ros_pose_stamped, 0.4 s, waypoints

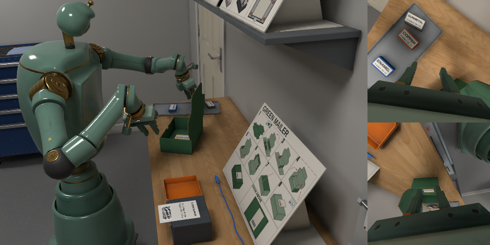R 415 -213 158, 25 45 -86, -97 17 -20, 33. L 546 223 108, 28 18 -94, 54 -84 0, 58. Base. Camera 641 -1318 735, -8 89 -44, 100 7 -5
right_pose: {position: {x: 0.4154, y: -0.2129, z: 0.1582}, orientation: {x: -0.640, y: 0.720, z: 0.086, w: 0.254}}
right_gripper: {position: 0.0329}
left_pose: {position: {x: 0.5460, y: 0.2229, z: 0.1082}, orientation: {x: -0.946, y: -0.274, z: -0.165, w: 0.049}}
left_gripper: {position: 0.0578}
base: {forward: 0.0000, left: 0.0000, turn_left: 0.000}

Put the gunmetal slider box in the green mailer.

right_pose: {position: {x: 0.4156, y: -0.2132, z: 0.1580}, orientation: {x: -0.640, y: 0.720, z: 0.086, w: 0.254}}
left_pose: {position: {x: 0.5879, y: 0.2743, z: 0.0983}, orientation: {x: -0.827, y: -0.535, z: -0.143, w: 0.098}}
base: {forward: 0.0000, left: 0.0002, turn_left: 0.000}
